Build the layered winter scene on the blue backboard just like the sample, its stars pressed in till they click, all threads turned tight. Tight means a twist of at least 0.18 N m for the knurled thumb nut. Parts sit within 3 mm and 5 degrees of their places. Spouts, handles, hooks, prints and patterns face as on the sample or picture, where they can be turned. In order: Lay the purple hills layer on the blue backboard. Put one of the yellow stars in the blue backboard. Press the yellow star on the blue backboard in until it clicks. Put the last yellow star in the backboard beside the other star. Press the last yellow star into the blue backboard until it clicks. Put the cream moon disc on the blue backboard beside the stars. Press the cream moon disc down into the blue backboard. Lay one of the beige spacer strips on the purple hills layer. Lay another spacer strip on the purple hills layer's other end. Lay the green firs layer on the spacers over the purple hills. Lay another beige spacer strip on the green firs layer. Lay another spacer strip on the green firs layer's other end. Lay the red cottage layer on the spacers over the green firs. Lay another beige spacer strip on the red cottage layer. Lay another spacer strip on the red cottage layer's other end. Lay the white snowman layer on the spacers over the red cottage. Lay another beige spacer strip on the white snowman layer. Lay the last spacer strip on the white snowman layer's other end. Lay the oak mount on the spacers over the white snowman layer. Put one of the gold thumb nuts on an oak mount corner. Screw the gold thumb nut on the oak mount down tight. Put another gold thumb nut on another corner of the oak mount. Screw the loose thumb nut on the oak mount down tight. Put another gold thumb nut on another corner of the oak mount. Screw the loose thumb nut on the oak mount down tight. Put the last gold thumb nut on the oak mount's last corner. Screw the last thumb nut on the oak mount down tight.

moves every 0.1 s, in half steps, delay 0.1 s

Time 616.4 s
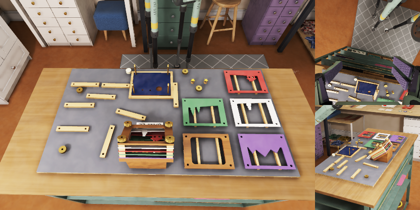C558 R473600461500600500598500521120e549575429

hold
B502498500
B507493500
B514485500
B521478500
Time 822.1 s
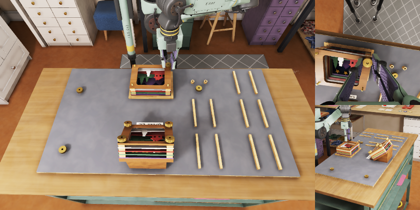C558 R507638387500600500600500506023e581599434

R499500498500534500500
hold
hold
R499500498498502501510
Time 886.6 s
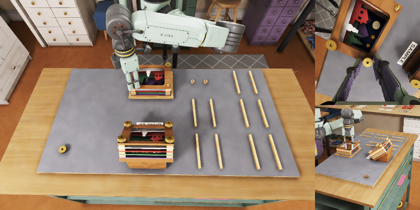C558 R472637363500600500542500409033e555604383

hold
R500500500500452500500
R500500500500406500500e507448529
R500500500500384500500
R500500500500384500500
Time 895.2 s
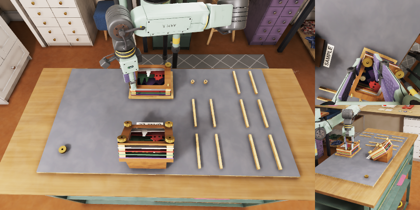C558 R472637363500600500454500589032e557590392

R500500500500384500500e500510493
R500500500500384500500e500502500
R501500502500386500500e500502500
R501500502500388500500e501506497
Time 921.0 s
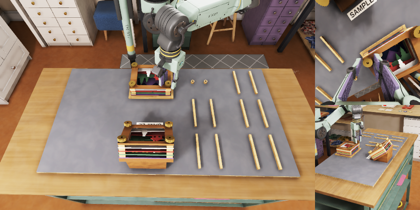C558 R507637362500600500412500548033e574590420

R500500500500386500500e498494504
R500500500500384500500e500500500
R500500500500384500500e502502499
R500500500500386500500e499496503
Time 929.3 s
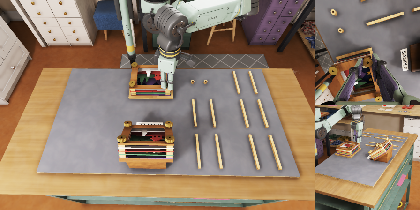C558 R507637362500600500461500408024e575595418

R499500498500616500500e501508494
R499500498500614500500e499494503
R499500498500614500500e500500500
R500500500500616500500e500502500
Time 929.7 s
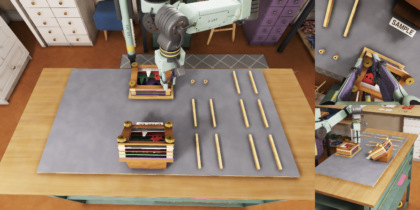C558 R507637362500600499405500469024e576598416

R499500498500616500500e499494503
R499500498500616500500e500504496
R499500498500616500500e500504496
R498500501500614500500e501500502
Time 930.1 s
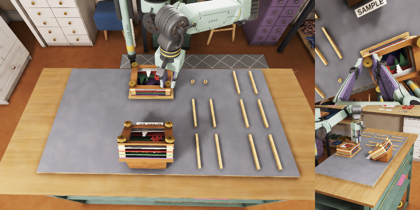C558 R507637362500600500413500550024e576599416

R498500501500618500500e499502498
R498500501500616500500e499500498
R499500498500616500500e498494501
R500500500500616500500e501498502
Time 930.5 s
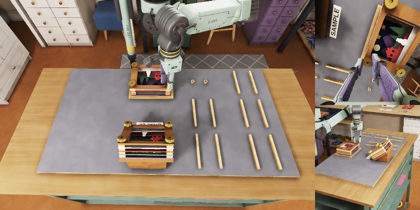C558 R507637362500600500481500598024e576599415

R500500500500614500500e499502498
R500500500500614500500e498494501
R498500501500616500500e499494503
R500500500500616500500e501504497
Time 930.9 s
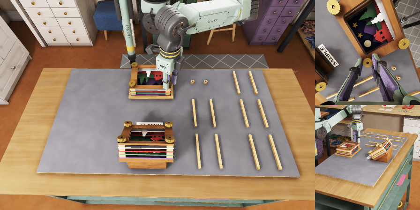C558 R507637362500600500561500579024e576598416

R500500500500616500500e500506496
R500500500500614500500e501504497
R500500500500618500500e500500500
R500500500500616500500e499494503
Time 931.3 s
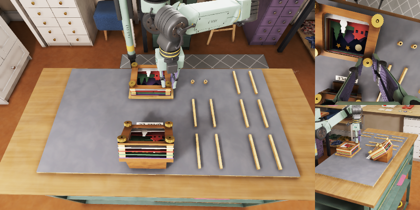C558 R507637362500600500600500507024e576599415

R500500500500616500500e501510494
R500500500500610500510
R500500500500570500508
R500500500500528500500
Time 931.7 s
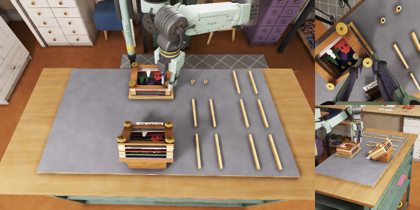C558 R507637362500600500575500434027e576602413

hold
hold
hold
R500500500500452500500
R500500500500406500500e496448531
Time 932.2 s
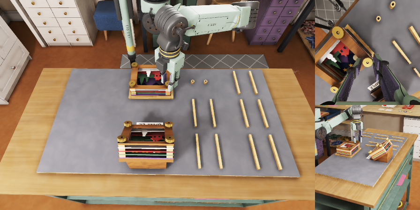C558 R507637362500600500572500430032e576604412

R500500500500384500500
R500498500500386500500
R500500500500384500500e492460524
R500500500500384500500e495480515
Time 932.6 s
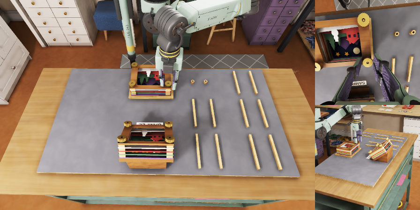C558 R507637362500600500600500498032e575593419

R500500500500384500500e500494507
R500500500498384501500e501502502
R500500500498386501500e501502502
R500500500500386500500e499496503
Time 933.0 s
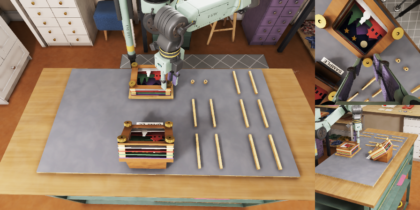C558 R507637362500600500567500574032e574590420

R500500500500386500500e499500498
R500500500500386500500e503510493
R500500500500382500500e502508496
R500500500500386500500e499498503
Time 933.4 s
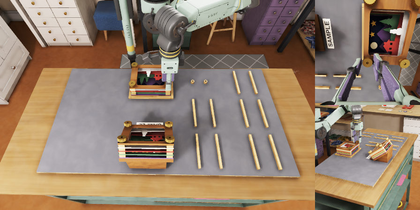C558 R507638362500600500489500599032e574590420

R500500500500386500500e501500502
R500500500500384500500e502502499
R500500500500386500500e499496503
R500500500500386500500e499498503
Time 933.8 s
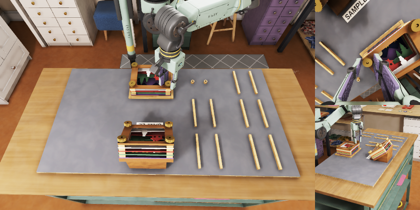C558 R507637362500600500418500558032e574591420

R500500500500384500500e500502500
R500500500500384500500e501498502
R500500500500384500500e499494503
R500500500500382500500e500500500
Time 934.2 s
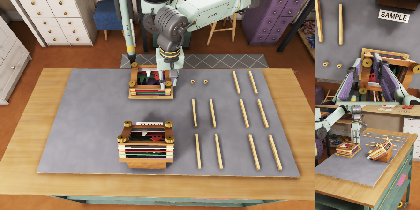C558 R507638362500600500402500479032e574590421

R500500500500384500500e502510496
R500498500500386500500e501504497
R500500500500384500500e498496501
R500500500500394500483e493478512
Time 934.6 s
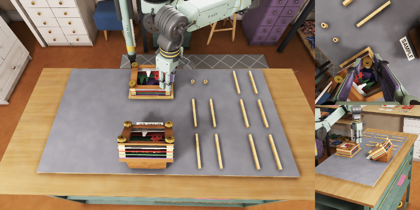C558 R507637362500600500453500412032e574591420

R500500500500432500500
hold
R500500500500496500500
hold
